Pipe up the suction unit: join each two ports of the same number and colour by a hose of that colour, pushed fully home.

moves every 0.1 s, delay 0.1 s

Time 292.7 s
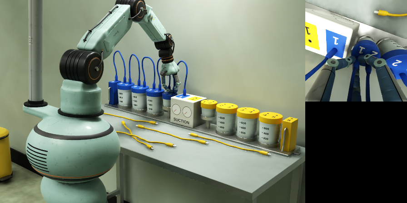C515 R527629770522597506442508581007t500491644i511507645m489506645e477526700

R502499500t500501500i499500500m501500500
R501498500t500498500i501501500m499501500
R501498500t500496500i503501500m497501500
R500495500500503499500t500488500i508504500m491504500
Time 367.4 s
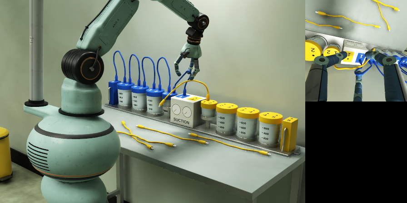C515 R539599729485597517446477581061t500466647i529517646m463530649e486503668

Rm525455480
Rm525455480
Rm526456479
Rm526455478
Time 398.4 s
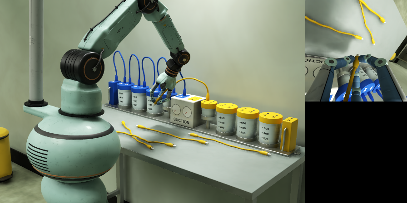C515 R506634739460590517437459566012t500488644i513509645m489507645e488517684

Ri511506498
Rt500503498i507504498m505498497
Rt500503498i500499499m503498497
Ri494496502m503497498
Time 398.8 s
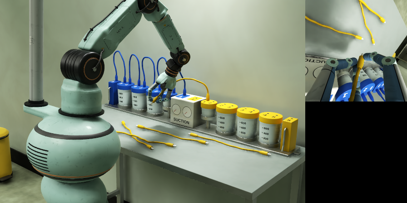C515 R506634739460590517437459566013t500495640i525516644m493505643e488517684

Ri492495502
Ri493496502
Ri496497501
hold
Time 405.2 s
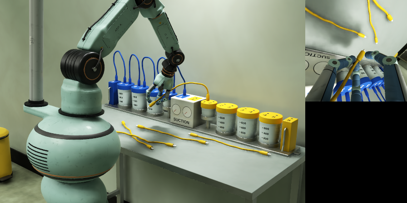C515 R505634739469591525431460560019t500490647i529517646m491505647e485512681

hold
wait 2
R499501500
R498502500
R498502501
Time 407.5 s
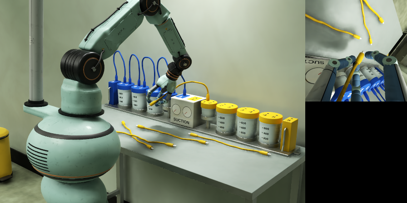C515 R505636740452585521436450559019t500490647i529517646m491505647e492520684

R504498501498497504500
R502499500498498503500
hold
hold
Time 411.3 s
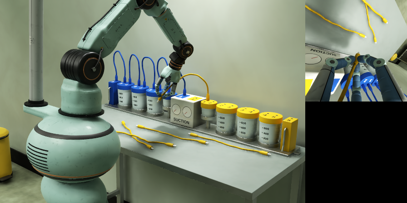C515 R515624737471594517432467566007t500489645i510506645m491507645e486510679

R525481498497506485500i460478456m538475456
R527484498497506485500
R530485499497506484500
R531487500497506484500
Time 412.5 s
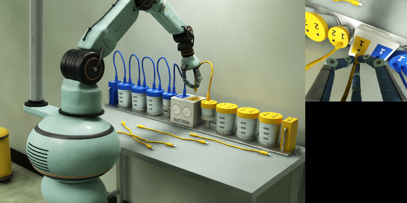C515 R552617747527596506443511581007t500489644i510506645m490507645e485515685

hold
hold
R500500500
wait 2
R500502499
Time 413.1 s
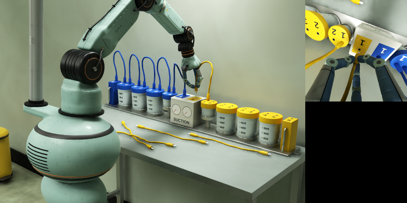C515 R552617747527596507442511581007t500489644i510506645m490507645e485514685

R499505498
R499506497499500501500
R499506497t500532475m538474456
R501506500
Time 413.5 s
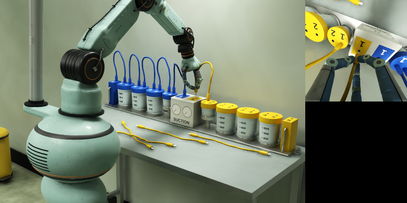C515 R551619746526596506442511581007t500489644i510506645m490507645e486515685

R502507503500500501500
R503507504
R503506503
R503505503
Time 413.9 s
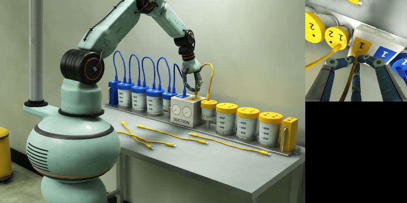C515 R552622747525597506442510581007t500489645i510506645m490506645e487518686

R502505503
hold
R501501501i459479455
hold
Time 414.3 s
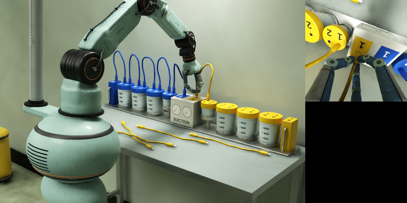C515 R553623747525597506442511581007t500489645i510506645m490506645e487519687

hold
R501502500
R500504500
R500504500
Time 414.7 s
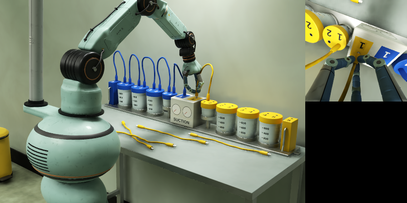C515 R553623747525597506442510581007t500489645i510506645m490506645e487519687

R500504499
R500504499
hold
R500503500
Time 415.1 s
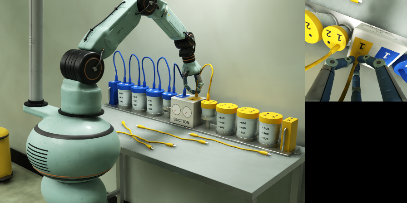C515 R553624747526596506442510581007t500489645i510506645m490506645e487519687

hold
R500502500t500534473i461477457m540477456
R500505500
R500508500
R501509500
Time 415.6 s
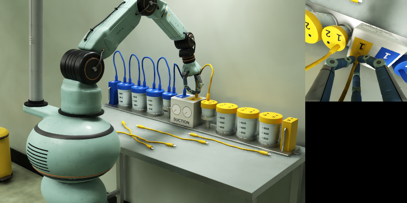C515 R553624747526596506442510581007t500489644i510506645m490507645e488519687

R501511500
R501513500
R502514500
R502513500
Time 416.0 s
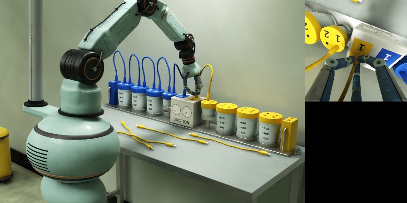C515 R553626747526596506442510581007t500489644i510506645m490507645e488520688

R502515500
R501516500
R501517500
hold
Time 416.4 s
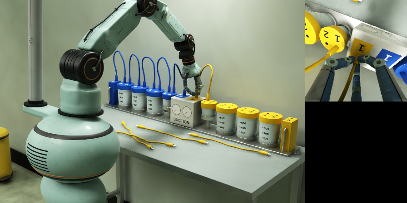C515 R553626747526596507442510581007t500489644i510506645m490507645e488520688

R502518500
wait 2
R502508501t500519488i476486482m524485482
R502499501t500499500i499500500m501500500
R501498501t500498500i501501500m499501500
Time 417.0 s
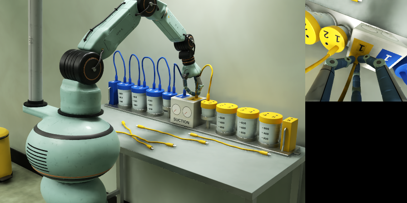C515 R553626747526596506442510581008t500488644i510506645m490507645e488520687

R501498500500501500500t500496500i503502500m497502500
R500495500500503500500t500489500i508505499m490505500
R499490500500505500500t500480501i517510500m481509500
R497485500500508500500t500484502m484508501
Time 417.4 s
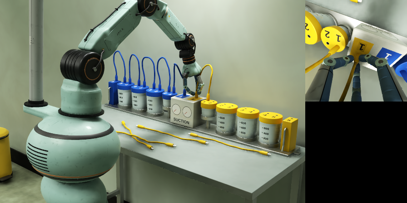C515 R553624747526596505445510583023t500480645i516510645m484510645e487519687

R496480500500511500500i510506501m490505501
R495472500500514500500i503502501
R496462500500515500500t500499500
R497454500499512500500
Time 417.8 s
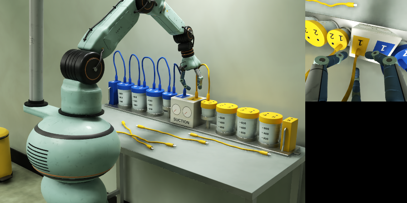C515 R551613747527596501461510591050t500467647i529517646m472517646e484514686

R498452500499506500500
R499450501500503500500
R498452499500501500500
R492456490
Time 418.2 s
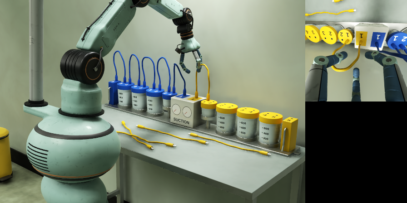C515 R550592747527596498469510595050t500467646i529517647m472517646e480508682

R483465480
R475480470
R473496463499499501500
R483515462499495503500
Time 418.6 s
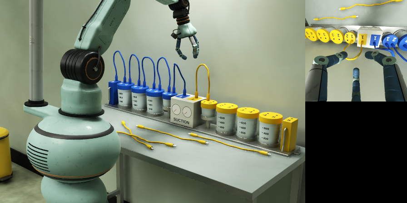C515 R542579737527596498469510594050t500467646i529517647m472517646e471496671

R497531467498492504500
R506540471498491505500
R510542473498490505500
R511542472498490505500
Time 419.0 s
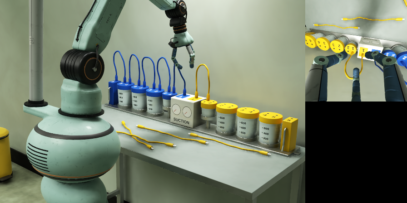C515 R541593723521598499457510590050t500467646i529517647m472517646e473495667

R511542472498490504500
R511542473498490504500
R511541473498490504500
R510542473498490505500
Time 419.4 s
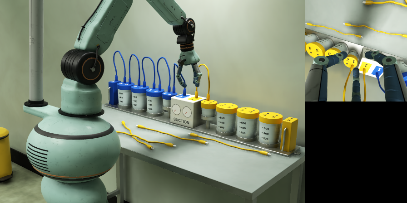C515 R545611711515599499443509582050t500467646i529517647m472517646e482500667

R510541474498490504500
R511542473498489504500
R510542473498490504500
R511542473498490504500
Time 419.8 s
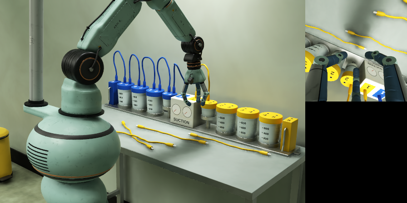C515 R550630699508600498430507571050t500467646i529517647m472517646e493508667

R510540474498490504500
R508533478499492504500
R506523485499495502500
R504512493499497501500
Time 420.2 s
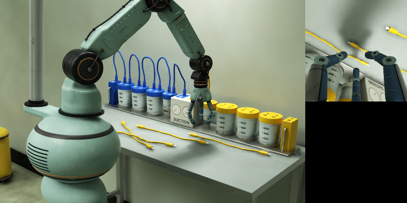C515 R553645689502600497421504562050t500467646i529517647m472517646e502517666

R501504497500499500500
hold
hold
hold
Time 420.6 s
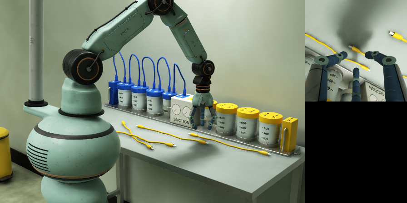C515 R554647688502600497420504560050t500467646i529517647m472517646e503517666

Ri491494500m509495500
Ri488492500m512493500
hold
Rm506496500
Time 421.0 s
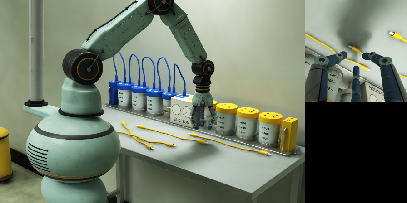C515 R554647688502600497420504560036t500467646i519511647m481511647e503517666

hold
Ri499500500
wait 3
R500507500
R500515501
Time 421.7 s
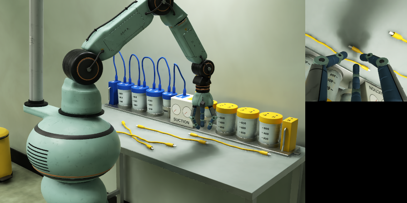C515 R554647688503600497420504560032t500467646i517510647m483510647e503518666

R499521501
R499522501
R499523500501500499500
R500524500
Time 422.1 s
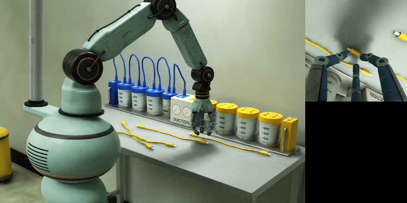C515 R554657688502600497420504560032t500467646i517510647m483510647e507524668

R500520500
R500513500
R500506500
R499503500
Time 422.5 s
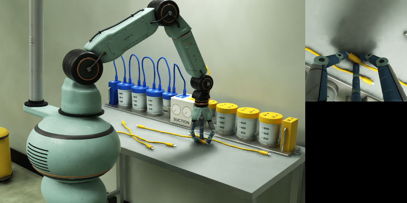C515 R554664688503600497420504560032t500466646i517510647m483510647e509528669

R499502500
hold
hold
Ri495497500m505497500
hold
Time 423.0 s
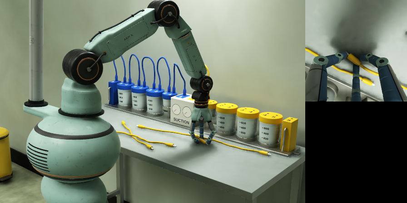C515 R554664688504600497420505560032t500466646i517510647m483510647e509528669

hold
hold
hold
Ri498499499
Ri497498499
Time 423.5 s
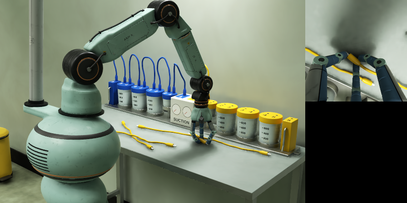C515 R554664688504600497420505560026t500466646i513507647m488507647e509528669

Rm502499500
Ri497498498
Ri497498498m503499499
hold
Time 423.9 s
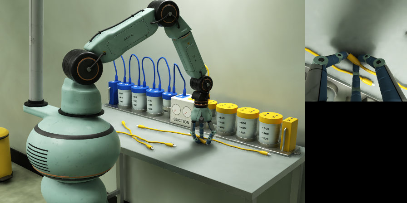C515 R554664688504600497420505560025t500466646i512507646m488507647e509528669

Rm503499498
R499501500499500500500m503499498
R499500500495500495500
R498499501491500489500
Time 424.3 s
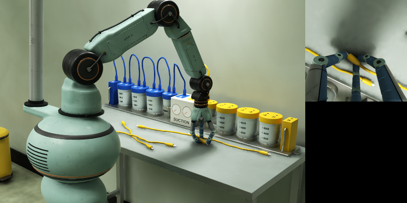C515 R554664688507600494421509560024t500466646i512506646m489506646e508528671

R497499503489499485500i500501500m499500500
R496499503488499483500i500501501m499501501
R496499503486500480500i500502501
R497500503483500477500i499501501
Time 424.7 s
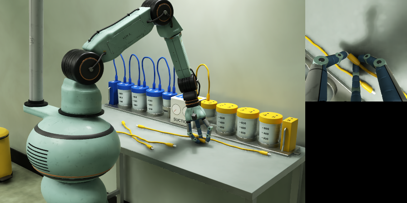C515 R553663688531592476426539555026t500466646i513508647m487507647e502528680

R498500504482500475500i499500500m501500500
R499500504483500476500i499499499
R499500503488500481500i499498498
R499500502493500489500i500499499
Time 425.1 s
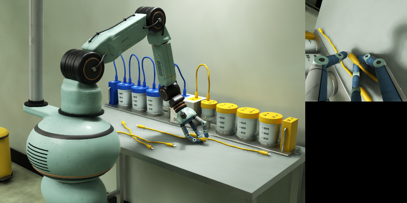C515 R553663689558569456445572542025t500467646i512507647m487507647e496538694

R500500500497500496500i500499499m501499499
hold
Ri499500500
R500500500
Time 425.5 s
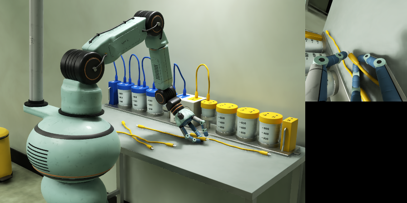C515 R553663689560566455447575540025t500467646i512506646m488507647e495540695

Ri499501501
hold
Ri499500501m501501500
hold
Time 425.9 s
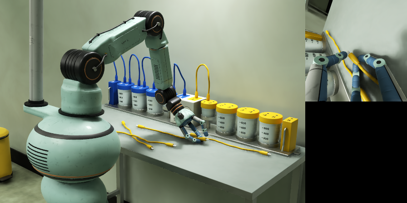C515 R553663689560566455447575540025t500467646i512508647m488507647e495540695

Ri498498499
Ri499498498
Ri499498497m500499500
Ri500499497
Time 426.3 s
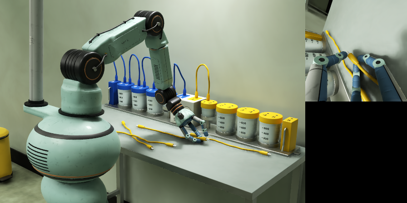C515 R553663689560566455447575540024t500467646i511506646m488507647e495540695

Rt500503500i502502501m498500500
R499499499506500494500t500512500
R498499499514501486500m499501500
R498498499518500484500t500512500
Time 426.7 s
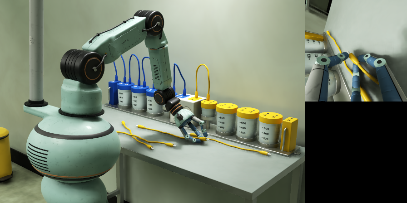C515 R553662689567563461456576547020t500476647i513508647m487507647e495539695

R498498499519500485500t500501499i498498498m503499498
R498496498521500485500t500507496i488493493m512493493
R499496499521500485500t500503500i498499499m501499499
R499497500514500490500t500511497i488494494m512494494
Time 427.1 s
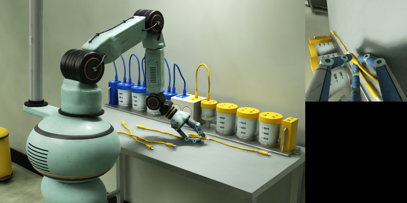C515 R552661689581555479472567569013t500481645i511505645m489505645e495539695

R500499500506500496500t500518492i477488484m522489485
R500499500t500523487i470484476m530484477
Rt500518490i473486479m526486480
Ri475487482m524487483
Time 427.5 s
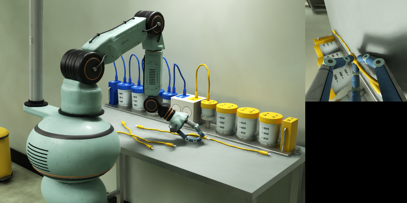C515 R552660689583553482474564572009t500485645i510505645m490505645e495540695

Rt500515492i477488484m522488485
R500498500t500514492i478489485m521489486
R500496500t500514493i479489486m520490487
R500494500t500513493i480490487m519490488
R500492500
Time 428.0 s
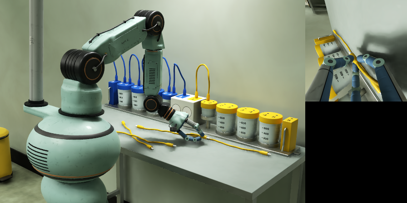C515 R552659689582553482474564572009t500485645i510505645m490505645e495538694

R500489500t500512494i481490488m518491489
R500487500
R500491499t500511494m517491489
Ri482491489m517491490
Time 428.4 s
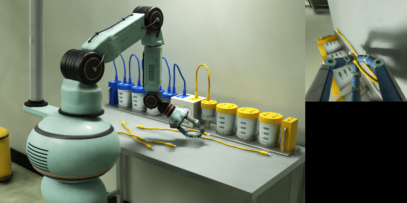C515 R552654689582554482474564572009t500485645i511505646m490505645e494534693

Rt500511495m516492490
Ri483491489
R500499501t500512494i481490488m518491489
R497495505502502499500t500519489i473486479m526486480
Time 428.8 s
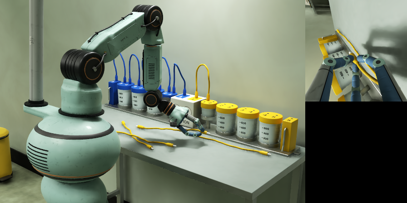C515 R552654689582553482474565572009t500485645i511505646m490505645e494534693

R494489510505505498500t500521487i471485477m528485478
R491481514509508500500
R490473515513509502500
R490469514516509503500
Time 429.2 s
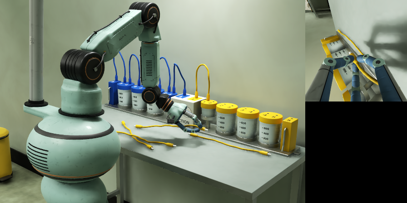C515 R549648694581555480481557580008t500486644i510505645m490505645e488526693

R491469511516509505500t500520488
R492470511516509506500
R493469512516509506500
R493470511515508506500
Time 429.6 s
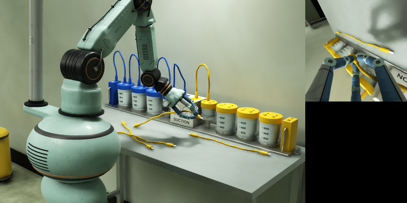C515 R545634699575564484490535593008t500486644i510505645m490505645e480510684

R493469511516508506500
R491471513516508507500
R489472516515507508500
R487473519515505509500
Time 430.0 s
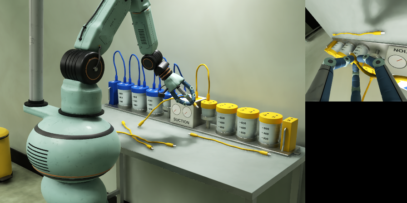C515 R541622705567574493499510599008t500486644i510505645m490505645e472498674

R485476520514503511500
R487480518512502510500
R491485514509501507500
R495492508505501504500
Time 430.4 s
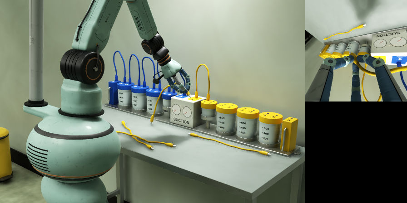C515 R535612713556583505504491600008t500486644i510505645m490505645e467492667

R498498503502500502500
hold
R500500499
hold
